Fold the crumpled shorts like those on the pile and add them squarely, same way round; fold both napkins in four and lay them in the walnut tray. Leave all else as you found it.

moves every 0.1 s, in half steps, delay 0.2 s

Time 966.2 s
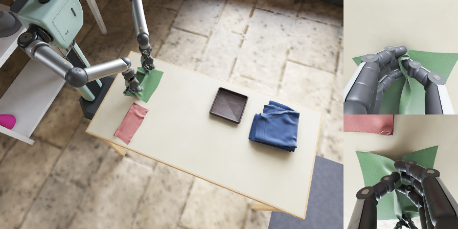C568 R422845437499600500407499536000t500490644i523499644m500508648r477497644e372736398 L443855490499600500593501464000t500510644i523501644m500493647r477502645e431746552

R500478500 L499456506
R502476499501500497500 L501458506502500499500
R503474498 L503456505
R503470498 L504456502
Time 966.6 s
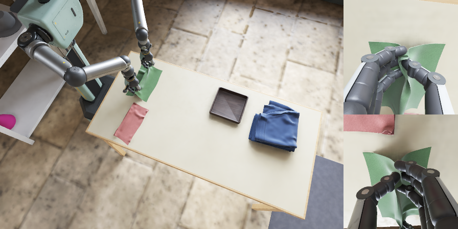C568 R423840437499600500407499536000t500490644i523499644m500508648r477497644e371733397 L444845491499600500593501464000t500510644i523501644m500492647r477502645e432740555

R505466497 L506458501499500498500
R509462495 L509460499
R511460495499500498500 L511460495
R515462493 L515464493501500497500
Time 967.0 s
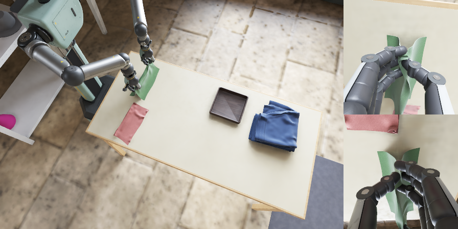C568 R425834436500600500407500536000t500490644i523499644m500508648r477497644e370730396 L445836491501600500593500464000t500510644i523501644m500492647r477502645e432735556

R519464493499500498500 L519468493e497468483
R524472490 L524474490499500498500e495464477
R531478486499502498500 L532478487e495474473
R534486486 L535486488e497492476
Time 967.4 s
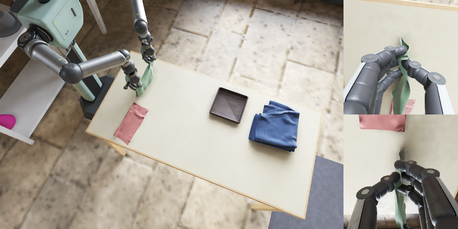C568 R429826435501600500406501535000t500490644i523499644m500508648r477497644e370726397 L450829489502600500593498464000t500510644i523501644m500492647r477502645e431729555

R537490487499500498500 L537490487499500498500
R538492486 L538492486
R537496487498500497500 L537496487
R536498485 L537498487500500496500
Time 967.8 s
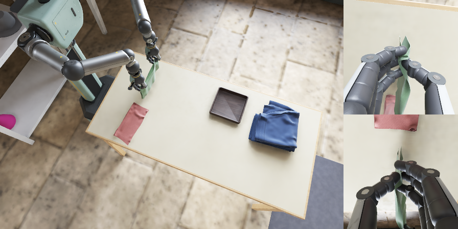C568 R437823431502600499407502536000t500490644i523499644m500508648r477497644e373724400 L458826486503600499593497464000t500510644i523501644m500492647r477502645e431726551

R536498485 L537498487
R536498485498500497500 L537500487498500497500
R536500485 L537500487
R536502485500500496500 L537502487498500497500
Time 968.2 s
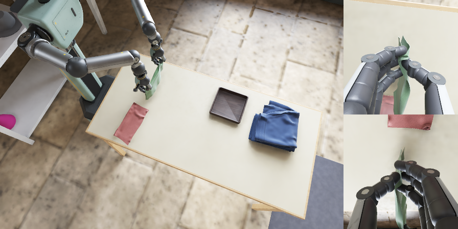C568 R446823428504600499407504536000t500490644i523499644m500508648r477497644e376725405 L467826482504600499593496464000t500510644i523501644m500492647r477502645e430727544

R536502485 L536502485500500496500
R526504489 L527504490
R519502493498500497500 L517502494499500498500
R508500498 L508500498
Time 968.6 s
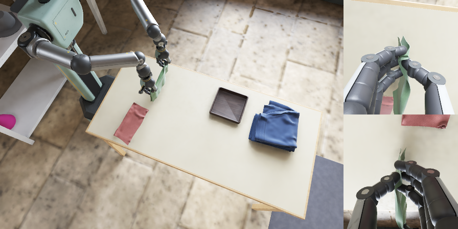C568 R454824425506600498407506536000t500490644i523499644m500508648r477497644e380727411 L475827479506600498593494464000t500510644i523501644m500492647r477502645e428729537

hold
hold
hold
hold
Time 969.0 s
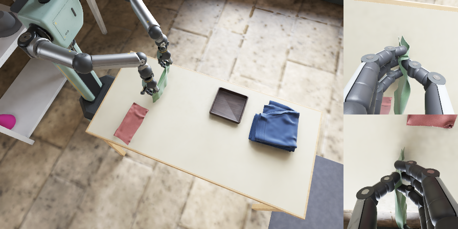C568 R456824424507600497407507536000t500490644i523499644m500508648r477497644e381728413 L477827478506600498593493464000t500510644i523501644m500492647r477502645e428730535

hold
hold
hold
hold
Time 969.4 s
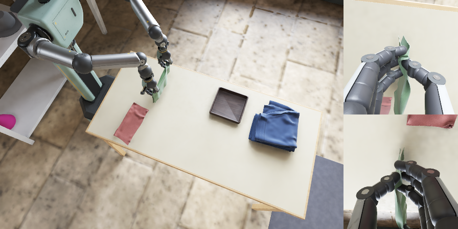C568 R456824424507600497407507536000t500490644i523499644m500508648r477497644e381728413 L477827478506600498593493464000t500510644i523501644m500492647r477502645e428730535

R496498500
hold
hold
hold
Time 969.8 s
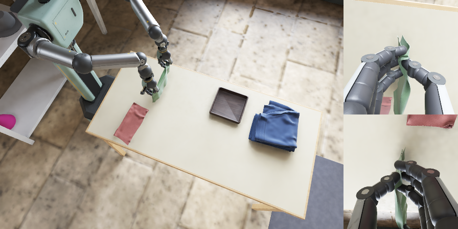C568 R456824424507600497407507536000t500490644i523499644m500508648r477497644e381728413 L477827478506600498593493464000t500510644i523501644m500492647r477502645e428730535

hold
hold
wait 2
R492504502 L491504505499500498500
R486508504499500498500 L488510507498500497500
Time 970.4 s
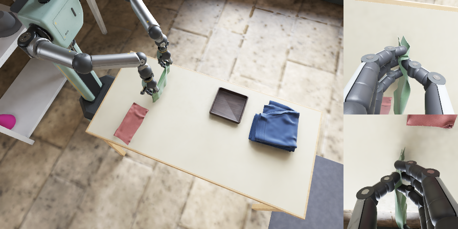C568 R456824424507600497407507536000t500490644i523499644m500508648r477497644e381728413 L477827478506600498593493464000t500510644i523501644m500492647r477502645e428730535

R481512507498500497500 L482514509499500494500
R476516510499500494500 L477516509499500494500
R473518510498502492500 L474518511496500493500
R473518510498500492500 L473518510496500493500
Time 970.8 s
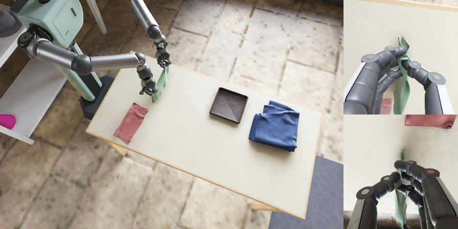C568 R454826425508600497407509535000t500490644i523499644m500508648r477497644e379728410 L475830479509600497593491464000t500510644i523501644m500492647r477502645e429730539

R473518510498500492500 L474518511496498490500
R473518510496500490500e488504481 L476516510496498490500
R471518511495500489500 L474516511496500490500
R473516510495500489500 L474514511495500489500
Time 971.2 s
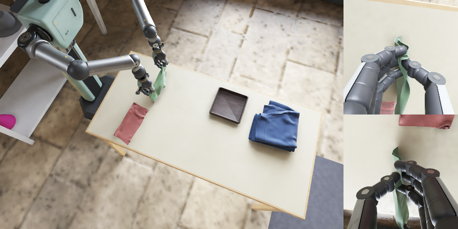C568 R449831427514599495408515536000t500490644i523499644m500508648r477497644e376730403 L470834481515599495592484465000t500510644i523501644m500492647r477502645e431732546

R473516510496500490500 L476514510495500489500
R473518510496500490500 L477516509496500490500
R475520509496500490500 L477518509496500490500
R476520507496500490500 L477518509496500490500
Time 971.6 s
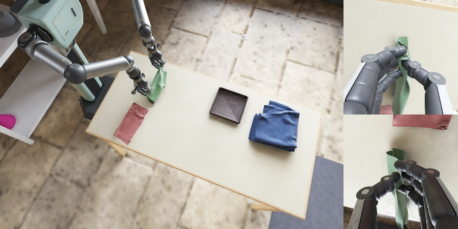C568 R444835429522597492409523535000t500490644i523499644m500508648r477497644e372730399 L465837483523597492591476465000t500510644i523501644m500492647r477502645e431733553

R475518509496500490500 L479518511496500490500
R475520509496500490500 L477518509495500491500
R477520509496500490500 L477516509496500493500
R477520509496500490500 L479516508498500492500
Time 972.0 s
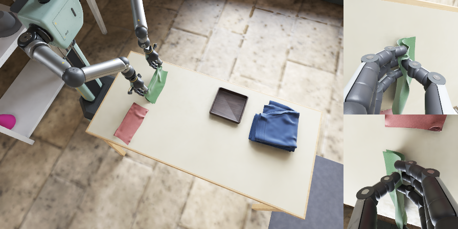C568 R438839431529595489411531534000t500490644i523499644m500508648r477497644e370733395 L461842485530595489588468466000t500510644i523501644m500492647r477502645e432735556

R475520509496500490500 L479516508496500490500
R473520510496500490500 L477518509496500490500
R475518509496500490500 L477518509496500490500
R475520509496500490500 L477516509495500489500
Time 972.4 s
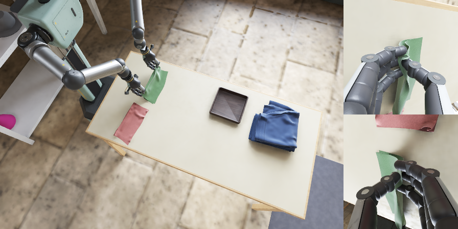C568 R434844433536592486414538533000t500490644i523499644m500508648r477497644e369736394 L457846486536592486586462467000t500510644i523501644m500492647r477502645e432738559

R476520510496500490500 L479516508495500489500
R476520510496500490500e502514503 L479516508496500490500
R477520509496500490500 L479516511496500490500
R476520507496500490500 L479516508496500490500
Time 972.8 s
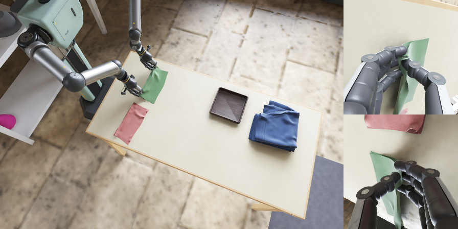C568 R429849435542589484417545532000t500490644i523499644m500508648r477497644e368740393 L452850488543589484583454468000t500510644i523501644m500492647r477502645e432741560

R479516508498500492500 L483514506498500492500
R484510505497500495500 L487508506497500495500
R492504502498500497500
L497500502
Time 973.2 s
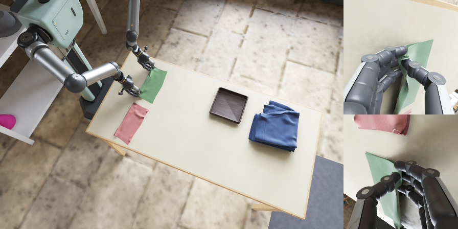C568 R424853436548586482420551531000t500490644i523499644m500508648r477497644e368743393 L448853489549585482580448469000t500510644i523501644m500492647r477502645e432745561

hold
R497498499
hold
Rt500507497i500502501m500492497r500501501 L497496502t500492496i500498500m500507497r500501499
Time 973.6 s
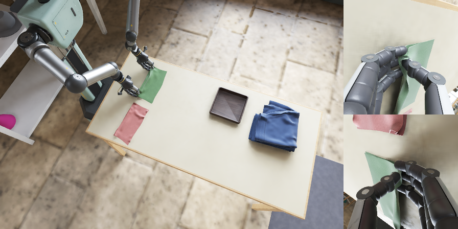C568 R424854437549585481421553530000t500490644i523499644m500508648r477497644e368744394 L448854490549585481579447470000t500510644i523501644m500492647r477502645e431746561

R496498500501500502500t500499499i500510502m500500498r500511502 L496496500501500502500t500500499i500490502m500499499r500492501
R494496501502500503500t500490500i500519502m500510499r500514501 L494496501502500503500t500509500i500484502m500490499r500483501
R493496504502500503500t500487501i500518501m500513499r500519501 L492494502502500503500t500513501i500481502m500487499r500486500
R491496505503500505500t500488501i500514501m500512500r500516501 L492494502503500505500r500484500
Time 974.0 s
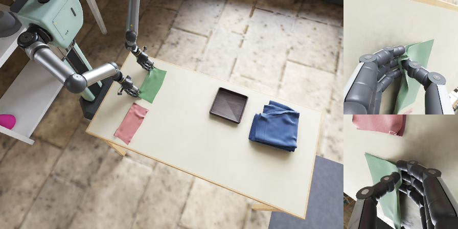C568 R423854436548586481420552531001t500490644i523504646m500508647r477502645e368744393 L447854490548585481580448469001t500510643i523495645m500491647r477497646e431745561

R490496504502500508500 L490496504502500508500r500490501
R490496504504500510500t500497500i500503500 L489496502504500510500
R489498505505500511500m500501500 L489498505505500511500
R486498504506500513500r500501500 L486498504506500513500r500499500
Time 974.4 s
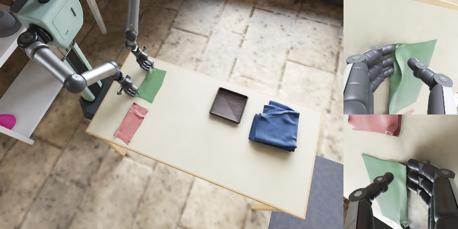C568 R422853437544588483418547532025t500478645i523520647m500521647r477519646e368743393 L445853490544588483582453468025t500522645i523480646m500479646r477481646e432744561

R484498508507500515500r500501500 L483498506505498516500
R482500509505500516500 L481500507506500517500
R479500508506500517500 L479500508506500517500
R477500509506500517500 L477500509508500516500
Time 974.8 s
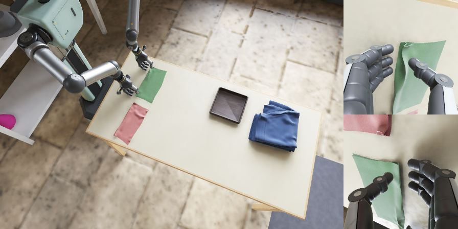C568 R419853439535593487413537533026t500477645i523521646m500521647r477521646e367742392 L442853492535593487587463467026t500523645i523479646m500479646r477479647e432744561

R475498509506500517500 L475500509508500516500
R475496509507500515500 L473496510505500516500
R475494509506502513500 L474492511504500514500
R474488511504500514500 L476488510505500511500
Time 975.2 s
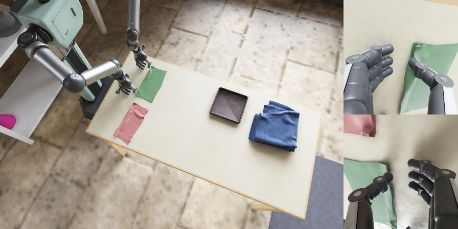C568 R413853440522597492409524535026t500477645i523521646m500521647r477521647e367741393 L437854493522597492591476465026t500523645i523479646m500479646r477479647e432743561

R476480510505500511500 L476482507505500511500
R481476507502500508500e502480499 L479476508504500510500
R484474505501500506500 L484474505503500505500
R489478505 L490478504502500503500
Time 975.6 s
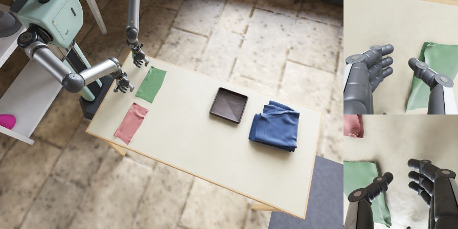C568 R408851442514599495408515536026t500477645i523521646m500521647r477521647e367740392 L432851495514599495592485465026t500523645i523479646m500479646r477479647e432742561

L494488501
R498496501
hold
hold
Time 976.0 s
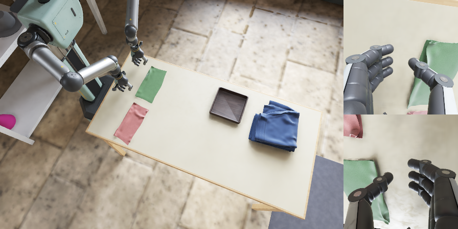C568 R407847443512599496407513536026t500477645i523521646m500521647r477521647e367737392 L430847496511599496593488465026t500523645i523479646m500479646r477479647e432739562

hold
R500494504501500502500t500498500i500502500m500502500r500502500 L496494498498500501500t500502500i500498500m500498500r500498500
R504488507504500502500t500494500i500506500m500505500r500505500 L496488493t500506500i500494500m500495500r500494500e501488494
R509482511506500501500t500491500i500509500m500508500r500509500 L498482489498500504500t500509500i500491500m500491500r500491500
R513478513507500503500t500491500i500509500m500509500r500509500 L497476483497500507500t500509500i500491500m500491500r500491500
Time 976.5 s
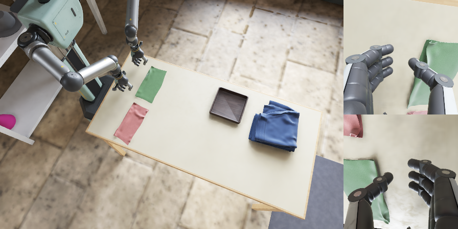C568 R407847443511599496407512536027t500477645i523521646m500522647r477521647e367736392 L430847496511599496593488465027t500523645i523479646m500478646r477479647e432739562

R514476515507498503500 L496474482497500507500
R515476517507498503500t500496500 L493476481497502507500t500504500
R516478518507500503500 L492478479497502507500
R516478518507500503500 L491478477495500508500
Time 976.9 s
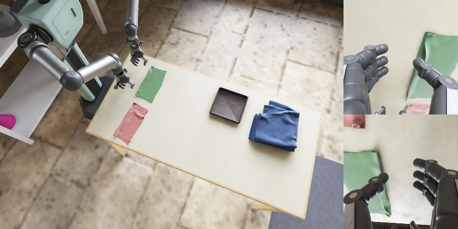C568 R410843446509600501407508536045t500468645i523530647m500531647r477531647e367734392 L430843492507600494593491465045t500532645i523469646m500469646r477469647e432736561

R516480518507500503500 L491480477496500509500
R515482521507500503500 L491482477498500508500
R513484525506498506500 L490484476500500507500
R510486524504498507500 L489484474501500506500
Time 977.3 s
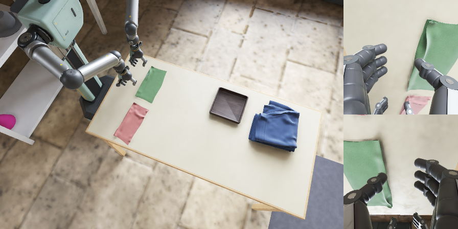C568 R414838450507600506407504536048t500467645i523532647m500532647r477532647e368733394 L428838487501600491593496465048t500533645i523468646m500468646r477468647e432735560

R506488522501500506500 L491488477503500505500
R503492517 L492492486
R501494509 L494496494
hold
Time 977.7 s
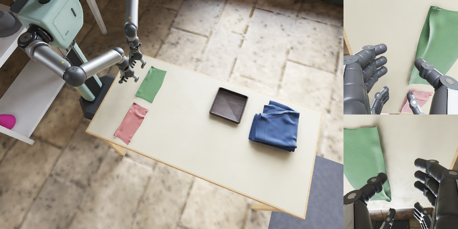C568 R416835455502600509406499535048t500467645i523532647m500532647r477532647e371732397 L426835482496600492593501465048t500533645i523468646m500468646r477468647e432734555

hold
hold
hold
B499504497
B498511491
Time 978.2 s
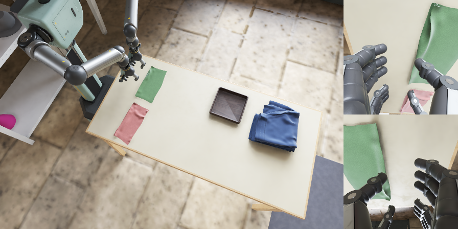C568 R417835456502600509407499535048t500467645i523532647m500532647r477532647e372732398 L426835481496600492594501465048t500533645i523468646m500468646r477468647e432734554

B496519484
B495526478
B493533473
R499498506 B492540467
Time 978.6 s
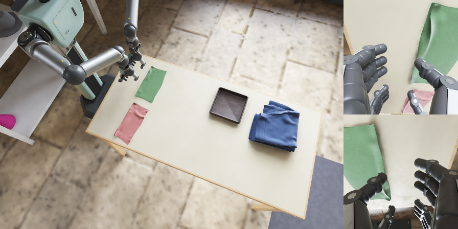C568 R416835457502600509407498538048t500467645i523532647m500532647r477532647e370732401 L426835482496600493593501462048t500533645i523468646m500468646r477468647e433734555

B491547461
B491552457
B490555454
B489561449
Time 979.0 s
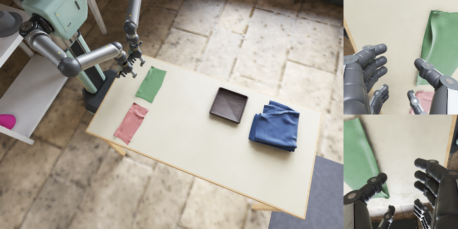C568 R413835464503600508412499547048t500467645i523532647m500532647r477532647e362732413 L425835488495600493588501453048t500533645i523468646m500468646r477468647e440734560

B489565446
B489566445
B488568444
B488570442
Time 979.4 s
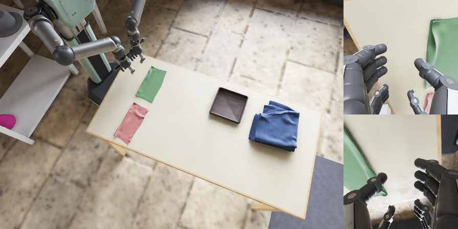C568 R410835475504600508420499560048t500467645i523532647m500532647r477532647e352732432 L426835496494600494580501440048t500533645i523468646m500468646r477468647e452734565

B488570442
B489568443
B489566445
B489563447
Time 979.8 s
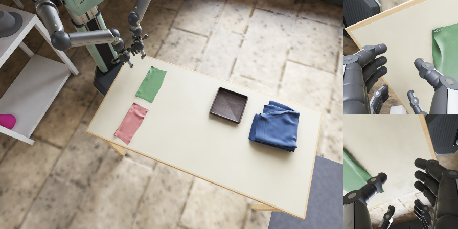C568 R409835487505600507432499573048t500467645i523532647m500532647r477532647e344732455 L429835506493600495568501427048t500533645i523468646m500468646r477468647e466734569

B489560450
B490557452
B491552457
B491546462
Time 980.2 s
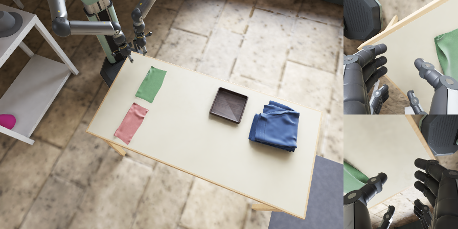C568 R411835499506600506444499583048t500467645i523532647m500532647r477532647e341732478 L433835514492600496556501417048t500533645i523468646m500468646r477468647e479734570

B492539467
B493533472
B495525479
B496518485
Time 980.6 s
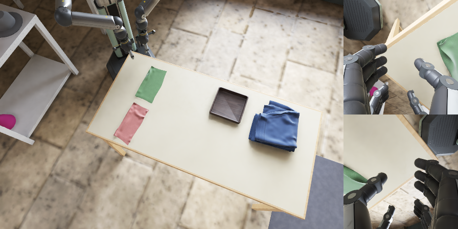C568 R413835508507600505455499589048t500467645i523532647m500532647r477532647e341732495 L437835520492600497545501411048t500533645i523468646m500468646r477468647e489734570

B498511491
B499505496
B502505495
B506511489
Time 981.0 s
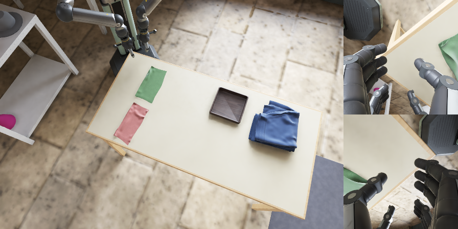C568 R414835511507600505459499591048t500467645i523532647m500532647r477532647e341732502 L438835522492600497541501409048t500533645i523468646m500468646r477468647e494734569

B509519482
L506500501 B513527475
B516533469
B519539464
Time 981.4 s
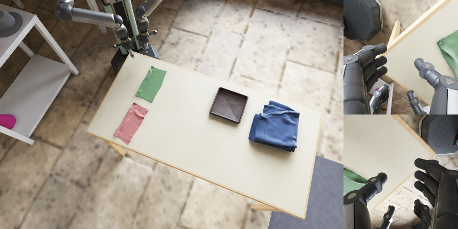C568 R414835509508600505462499593048t500467645i523532647m500532647r477532647e342732503 L438835519492600498538501407048t500533645i523468646m500468646r477468647e497734565

B522544458
B525549453
B527553449
B529556446
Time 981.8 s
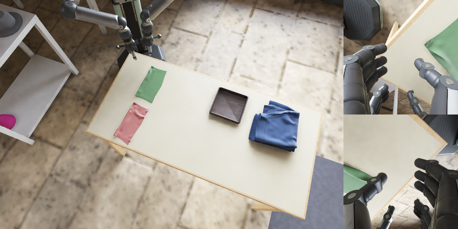C568 R420835505508600504473499596048t500467645i523532647m500532647r477532647e347732506 L446835512492600498527501404048t500533645i523468646m500468646r477468647e508734551

B530558444
B531561442
B532562440
B532561440
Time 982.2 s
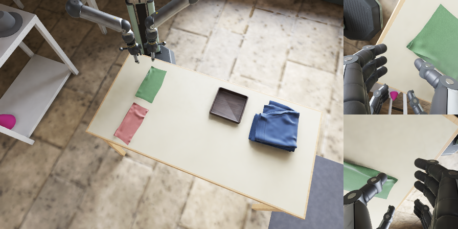C568 R427835497508600502489499599048t500467645i523532647m500532647r477532647e355732510 L453835500491600500511501401048t500533645i523468646m500468646r477468647e521734528

B532561441
B531560443
B530557445
B528554448
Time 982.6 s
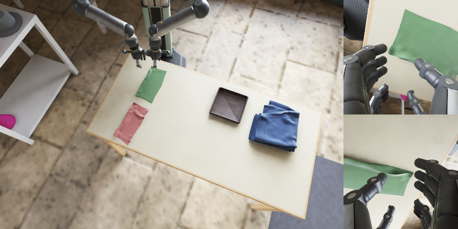C568 R433835487509600501507499600048t500467645i523532647m500532647r477532647e365732513 L460835485492600501493501400048t500533645i523468646m500468646r477468647e531734500

B526551451
B522544457
B520540462
B517535467
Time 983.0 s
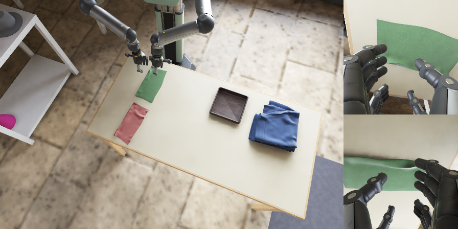C568 R437835477509600499523499597048t500467645i523532647m500532647r477532647e373732514 L463835470492600503477501403048t500533645i523468646m500468646r477468647e535734474

B513527474
B510521480
B507514486
B503507493
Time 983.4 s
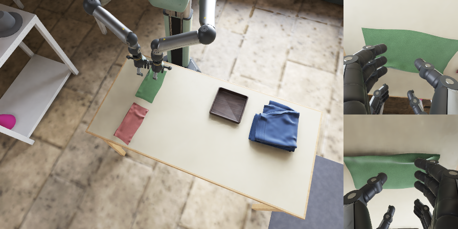C568 R438835470508600499533499594048t500467645i523532647m500532647r477532647e379732514 L463835461492600504467501406048t500533645i523468646m500468646r477468647e536734458

hold
hold
hold
hold
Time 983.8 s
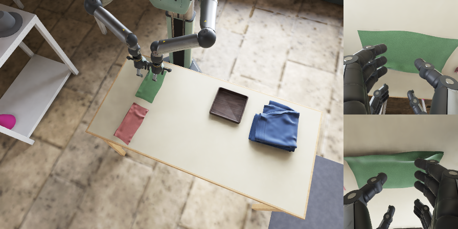C568 R438835469508600498536499593048t500467645i523532647m500532647r477532647e380732514 L463835459492600504464501407048t500533645i523468646m500468646r477468647e536734454

hold
hold
hold
hold
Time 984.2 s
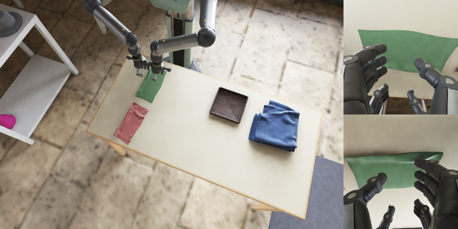C568 R438835469509600498536499593048t500467645i523532647m500532647r477532647e380732514 L463835460492600504464501407048t500533645i523468646m500468646r477468647e536734454

R499506498 L499506498
R500516493 L499516491499500498500
R501528490 L499528487500500496500
R499536487500498500500 L498536485500498496500
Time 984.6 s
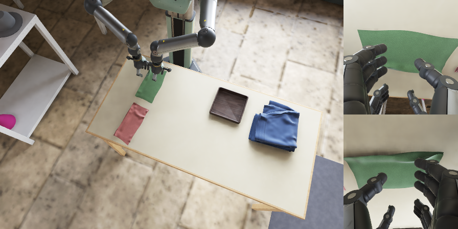C568 R438835469509600498536499593048t500467645i523532647m500532647r477532647e380732513 L463835459492600504464501407048t500533645i523468646m500468646r477468647e536734454

R500540488 L496540486498498497500
R501540490 L495542489498498497500
R499542494 L498542492
R498542497 L498542497499500498500
